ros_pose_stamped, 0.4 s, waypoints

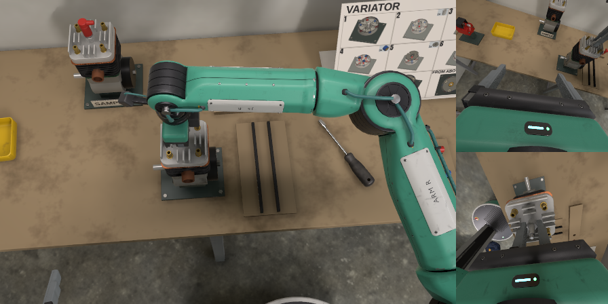R 677 -33 251, -1 0 -100, 84 -54 -1, 22. L 546 352 362, 72 -29 -64, -38 -93 -1, 110. Base. Camera 305 87 1113, 31 -20 -93, -55 -83 -1
right_pose: {position: {x: 0.6765, y: -0.0326, z: 0.2508}, orientation: {x: -0.877, y: -0.481, z: 0.004, w: 0.002}}
right_gripper: {position: 0.0222}
left_pose: {position: {x: 0.5465, y: 0.3521, z: 0.3621}, orientation: {x: 0.887, y: -0.175, z: 0.419, w: 0.079}}
left_gripper: {position: 0.1100}
base: {forward: 0.0000, left: 0.0000, turn_left: 0.000}

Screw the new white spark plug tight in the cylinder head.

right_pose: {position: {x: 0.6741, y: -0.0352, z: 0.2508}, orientation: {x: -1.000, y: -0.012, z: 0.006, w: -0.006}}
right_gripper: {position: 0.0000}
left_pose: {position: {x: 0.5456, y: 0.3516, z: 0.3627}, orientation: {x: 0.887, y: -0.175, z: 0.420, w: 0.079}}
base: {forward: -0.0001, left: 0.0000, turn_left: 0.000}
